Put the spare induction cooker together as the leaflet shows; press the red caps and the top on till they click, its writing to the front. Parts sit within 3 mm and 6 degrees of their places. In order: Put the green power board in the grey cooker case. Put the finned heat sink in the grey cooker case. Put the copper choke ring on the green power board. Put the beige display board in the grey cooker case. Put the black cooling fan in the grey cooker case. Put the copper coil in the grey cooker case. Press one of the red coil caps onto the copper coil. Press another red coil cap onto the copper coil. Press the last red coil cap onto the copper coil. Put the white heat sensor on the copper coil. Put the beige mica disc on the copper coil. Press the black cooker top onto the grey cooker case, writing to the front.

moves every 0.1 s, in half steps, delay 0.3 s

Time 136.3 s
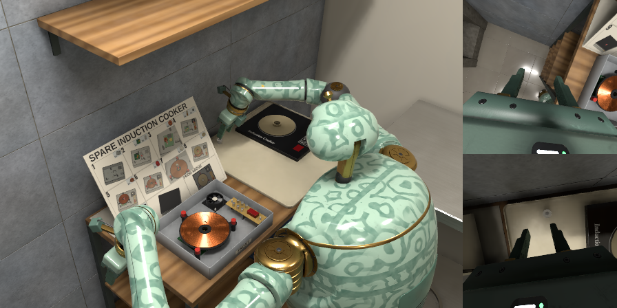C538 R494750608470592524560499580041e582698580 L436732436469593521554500584059e479705362

R500500498
hold
hold
hold
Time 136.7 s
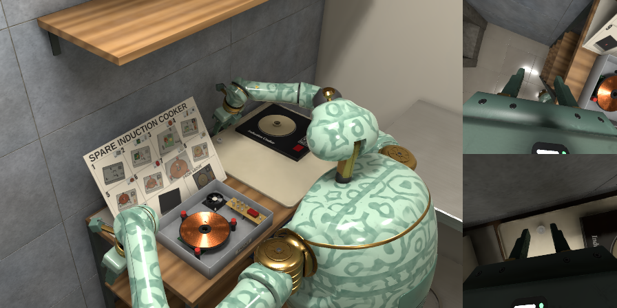C538 R491752616469591527566500575041e578700579 L436732436469593521554500584059e479705362

R500516500
R500534500
R500540498
R502536498
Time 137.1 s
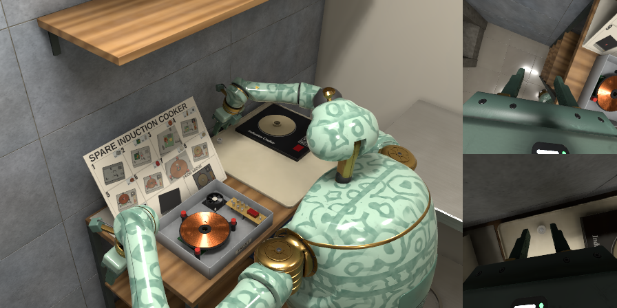C538 R491753615469591527566500575041e578700579 L436732436469593521554499584059e479705362

R502532498
R502526500
R500516500
hold
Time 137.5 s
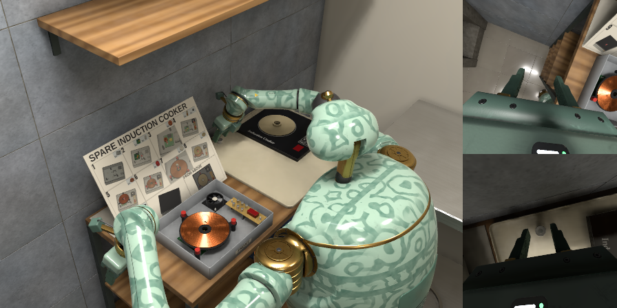C538 R491761615469591527566500575041e578705579 L436732436469593521554499584059e479705362

hold
hold
R502498500500500500460
hold
hold
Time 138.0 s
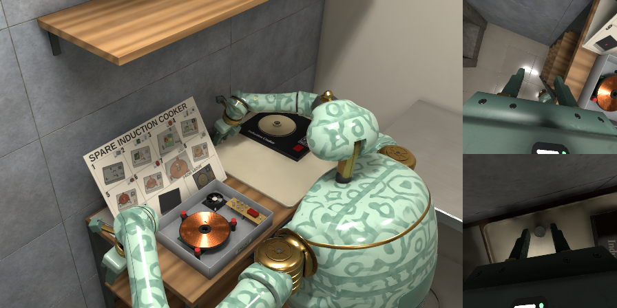C538 R491764615469591527566500575041e577707579 L436732436469593521554499584059e479705362

hold
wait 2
R500476498
R502450496
R507424483500498500500
